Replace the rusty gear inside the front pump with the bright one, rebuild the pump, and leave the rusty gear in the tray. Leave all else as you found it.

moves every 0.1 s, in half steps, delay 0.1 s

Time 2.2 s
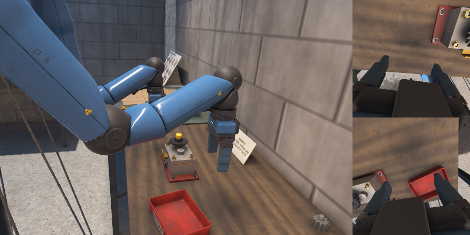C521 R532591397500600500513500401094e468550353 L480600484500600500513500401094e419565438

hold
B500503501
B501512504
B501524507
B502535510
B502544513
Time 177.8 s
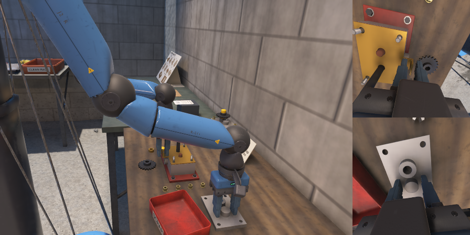C521 R540627386500600499597500522042e465540379 L491615445500600500403500478019e417548473

hold
hold
hold
hold
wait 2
L500482500
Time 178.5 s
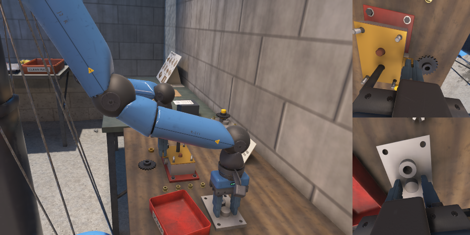C521 R540627386500600499597500522042e465540379 L491615445501600500403501478004e416548474

L500462500
L502448500
L500440500
L500438498
R498500500 L500442498
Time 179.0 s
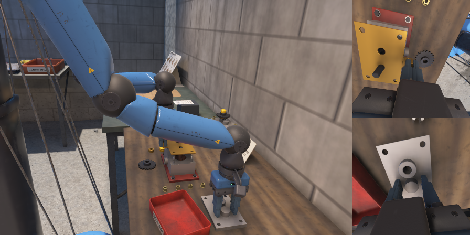C521 R540627386500600499597500522042e465540379 L491604445500600500403500477004e416548474

L500444500
R500498500 L500444500
R500480500 L501448504
R497460503500500500486 L499454512
R484446525 L491466539
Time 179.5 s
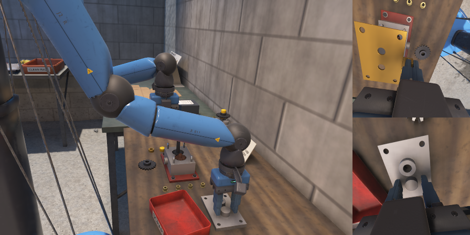C521 R540624386500600499597500522042e464541379 L491590446500600500403500478004e418548473

R470440551 L482478568
R459444573 L477488589
R452454585 L475492599
R450464593 L477498601
R450470593 L477500601
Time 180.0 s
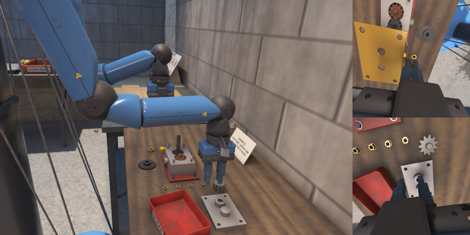C521 R530610403500600499597500522028e454545382 L486585467500600499403500477004e411549478

R448474593502500500500 L477504599
R447478595 L479508600
R447480595 L479512598
R447484595 L478514594
R448492591 L484520570
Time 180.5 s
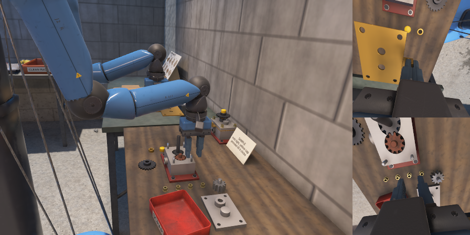C521 R516604429501600499597500522028e448546387 L480588494500600499403500477004e404550480

R455498580 L490520543
R471510553 L495512519
R486518525
R494512507
hold
